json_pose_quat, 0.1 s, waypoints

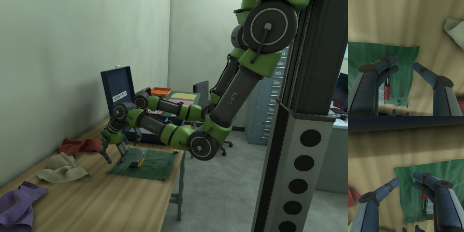R 597 -129 869, -8 0 -100, -100 -1 8, 28, tips 0 -23 145, 12 23 146, -12 22 146. L 597 71 868, -7 0 -100, 100 1 -7, 28, tips 0 23 145, 12 -22 146, -12 -22 146. Base. Camera 219 847 1356, 15 -94 -31, -98 -18 5
{"right": {"position": [0.597, -0.129, 0.869], "rotation": [0.026, 0.710, -0.703, -0.027], "gripper": 0.028, "thumb": [0.000, -0.023, 0.145], "index": [0.012, 0.023, 0.146], "middle": [-0.012, 0.022, 0.146]}, "left": {"position": [0.597, 0.071, 0.868], "rotation": [0.027, -0.705, -0.709, 0.025], "gripper": 0.028, "thumb": [0.000, 0.023, 0.145], "index": [0.012, -0.022, 0.146], "middle": [-0.012, -0.022, 0.146]}, "base": [0.000, 0.000, 0.000]}

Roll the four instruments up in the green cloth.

{"right": {"position": [0.597, -0.128, 0.861], "rotation": [0.027, 0.710, -0.703, -0.027], "gripper": 0.024, "middle": [-0.012, 0.022, 0.147]}, "left": {"position": [0.596, 0.072, 0.860], "rotation": [0.025, -0.704, -0.709, 0.023], "gripper": 0.023, "thumb": [0.000, 0.021, 0.145], "middle": [-0.012, -0.020, 0.146]}}
